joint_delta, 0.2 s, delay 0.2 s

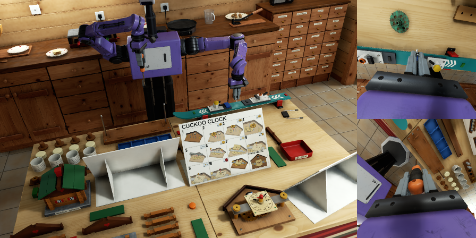R joints 140 29 77 93 90 126 -49, 408 -80 426, -1 0 -100, 93 -38 -1, 33. L joints 124 83 57 104 -51 -108 -121, 455 440 163, 1 0 -100, 6 -100 0, 8. Torso joints 736. Base. Camera 1928 -30 1078, -82 7 -57, 13 99 -6

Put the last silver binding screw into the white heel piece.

R500500500501500499501468 L523664538473483378412492 B500500500
